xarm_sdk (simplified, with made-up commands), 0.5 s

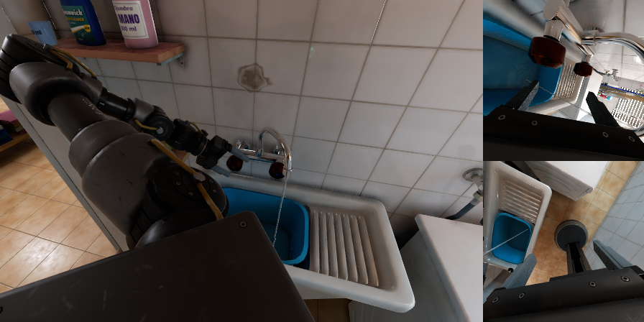R 384 39 1307, 0 0 -100, 0 -100 0, 110. L 266 582 1032, 73 -24 -63, 54 -35 76, 92. Camera 82 79 1493, 29 72 -63, 93 -38 0
right.set_servo_cartesian([383.9, 39.4, 1307.1, 180.0, 0.0, 0.1])
right.set_gripper_position(850)
left.set_servo_cartesian([266.0, 581.9, 1032.3, 129.7, -7.4, 65.7])
left.set_gripper_position(709)

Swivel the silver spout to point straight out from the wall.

right.set_servo_cartesian([384.5, 39.8, 1306.9, 180.0, 0.0, 0.1])
left.set_servo_cartesian([281.3, 529.5, 1133.4, 112.3, -4.5, 70.7])
left.set_gripper_position(500)
